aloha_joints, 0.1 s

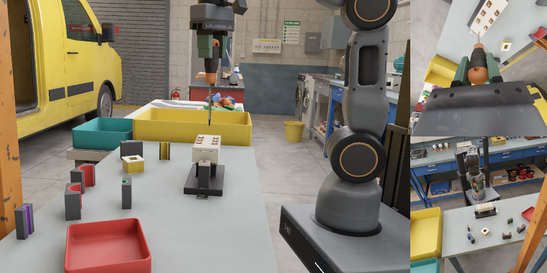R joints 22 -4 86 0 99 -146, 372 -129 300, -1 0 -100, 83 55 -1, 31. Torso joints 375. Base. Camera 535 723 298, -17 -96 -22, -98 17 4
[0.392, -0.077, 1.504, -0.002, 1.726, -2.550, 0.33, 0.375, 0.000, 0.000, 0.000]

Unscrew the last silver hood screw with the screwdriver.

[0.269, -0.092, 1.520, 0.002, 1.726, -2.261, 0.00, 0.375, 0.000, 0.000, 0.000]
